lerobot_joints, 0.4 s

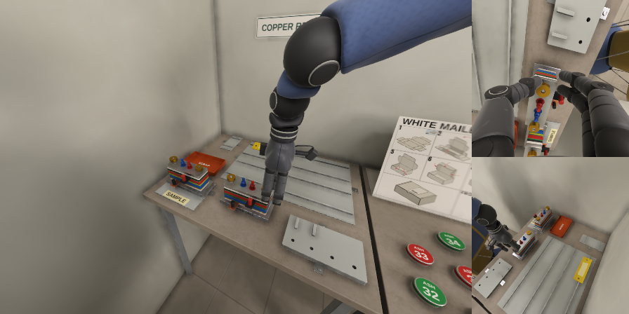R joints 145 26 -119 135 -54 31 28, 499 -62 115, 1 1 -100, -98 19 -1, 29, tips 0 -27 177, 15 25 178, -15 24 178. Torso joints 440. Base. Head 7 34. Camera 142 5 470, 82 10 -56, 12 -99 0
{"j1.pos": 144.5, "j2.pos": 25.8, "j3.pos": -119.3, "j4.pos": 135.3, "j5.pos": -53.6, "j6.pos": 31.4, "j7.pos": 28.0, "grip.pos": 19, "thumb_x.pos": 0.0, "thumb_y.pos": -27.2, "thumb_z.pos": 176.5, "index_x.pos": 15.2, "index_y.pos": 24.7, "index_z.pos": 177.8, "middle_x.pos": -15.2, "middle_y.pos": 24.5, "middle_z.pos": 178.0, "t1.pos": 439.9, "forward.pos": 0.0, "left.pos": 0.0, "turn_left.pos": 0.0, "pan.pos": 6.7, "tilt.pos": 34.0}

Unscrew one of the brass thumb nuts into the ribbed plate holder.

{"j1.pos": 142.9, "j2.pos": 21.5, "j3.pos": -117.8, "j4.pos": 131.8, "j5.pos": -52.8, "j6.pos": 31.9, "j7.pos": 29.6, "grip.pos": 18, "thumb_x.pos": 0.0, "thumb_y.pos": -24.2, "thumb_z.pos": 175.7, "index_x.pos": 15.2, "index_y.pos": 24.6, "index_z.pos": 178.1, "middle_x.pos": -15.2, "middle_y.pos": 24.5, "middle_z.pos": 178.3, "t1.pos": 439.8, "forward.pos": 0.1, "left.pos": -0.1, "turn_left.pos": 0.0, "pan.pos": 6.7, "tilt.pos": 34.0}
